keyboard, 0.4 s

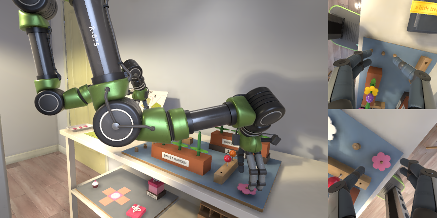R 261 283 516, 8 100 0, -2 0 -100, 79, tips 0 -49 146, 12 47 147, -12 47 147. L -117 189 881, -7 100 4, 51 0 86, 47, tips 0 33 145, 12 -31 147, -12 -32 147. Camera 1114, 0 16 99, 100 -3 0

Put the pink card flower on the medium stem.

R> f11 w1 x12 thumb 0 5 0 index 0 -4 0 middle 0 -3 0
